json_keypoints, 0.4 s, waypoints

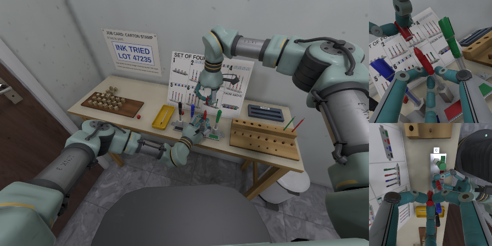R 592 -130 182, 0 0 -100, -65 76 0, 10, tips 0 -14 132, 11 5 132, -11 7 132. L 575 -118 84, 82 -57 0, -57 -82 0, 11, tips 0 18 146, 10 -5 144, -11 -5 143. Base. Camera 106 -5 593, 66 -3 -75, -5 -100 0
{"right": {"points": [591.8, -129.7, 302.2, 601.3, -141.0, 182.2, 582.0, -118.2, 182.3], "thumb": [0.0, -13.7, 131.7], "index": [10.9, 5.4, 132.1], "middle": [-11.0, 6.8, 132.0]}, "left": {"points": [476.7, -50.1, 84.3, 566.7, -131.0, 84.5, 584.2, -105.7, 84.4], "thumb": [0.0, 17.5, 145.5], "index": [9.5, -4.7, 143.7], "middle": [-10.8, -5.0, 143.4]}, "base": [0.0, 0.0, 0.000]}

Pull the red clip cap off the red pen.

{"right": {"points": [640.2, -147.5, 202.1, 647.2, -154.4, 82.1, 634.1, -139.3, 82.1], "thumb": [0.0, -3.3, 124.3], "index": [-4.1, -0.5, 120.1], "middle": [1.0, -5.3, 120.0]}, "left": {"points": [475.3, -49.2, 84.3, 556.7, -142.5, 84.6, 591.5, -92.1, 84.3], "thumb": [0.0, 27.0, 146.3], "index": [25.9, -13.2, 146.5], "middle": [-26.7, -13.6, 146.5]}, "base": [0.1, -0.3, 0.000]}
